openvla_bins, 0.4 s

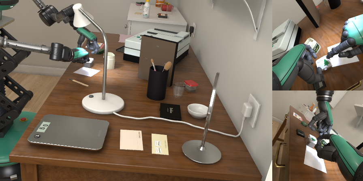R -261 -118 1431, 15 62 77, 44 -74 51, 0, tips 33 78 95, 29 110 121, 5 40 64, -10 37 59, -22 38 55. L -242 -182 1508, -11 93 34, -99 -14 7, 19, tips 17 -23 106, 17 -71 107, 7 -43 74, -10 -40 66, -21 -39 60. Base. Camera 529, 9 -91 -41

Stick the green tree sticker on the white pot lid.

128 126 141 128 128 128 0 128 128 128 128 128 128 128 128 128 128 128 128 128 128 128 129 105 139 128 128 128 50 128 128 128 128 128 128 128 128 128 128 128 128 128 128 128 128 128 128
